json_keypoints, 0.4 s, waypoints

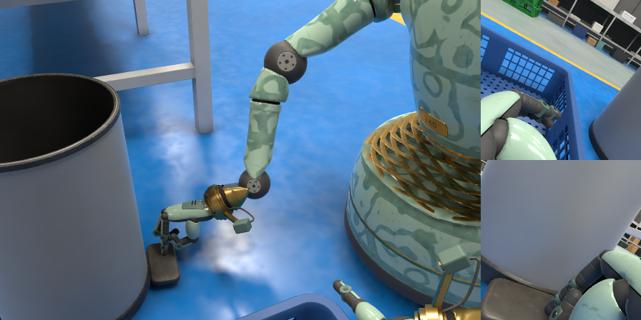R 517 -148 31, 48 13 -87, 81 -45 38, 0, tips 18 37 67, 14 40 105, 5 37 62. L 405 166 186, 30 -91 -30, -92 -35 15, 81, tips 13 10 103, 18 -89 104, 3 -89 105. Camera 603 446 636, -30 -76 -57, -93 37 0
{"right": {"points": [459.3, -163.3, 135.3, 509.0, -143.3, 27.5, 525.1, -152.3, 35.1], "thumb": [17.8, 36.9, 67.4], "index": [14.4, 40.1, 104.6], "middle": [5.3, 36.6, 62.3]}, "left": {"points": [369.1, 274.4, 221.5, 358.6, 147.9, 193.1, 451.4, 183.5, 178.1], "thumb": [12.7, 10.2, 103.3], "index": [17.8, -89.0, 104.3], "middle": [3.4, -89.4, 105.3]}}

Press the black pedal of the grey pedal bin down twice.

{"right": {"points": [458.5, -163.0, 160.2, 508.8, -143.1, 52.6, 524.9, -152.1, 60.3], "thumb": [18.5, 37.5, 68.2], "index": [14.1, 40.8, 104.8], "middle": [5.3, 36.6, 62.2]}, "left": {"points": [369.1, 274.1, 221.2, 358.6, 147.6, 192.8, 451.5, 183.2, 177.9]}}
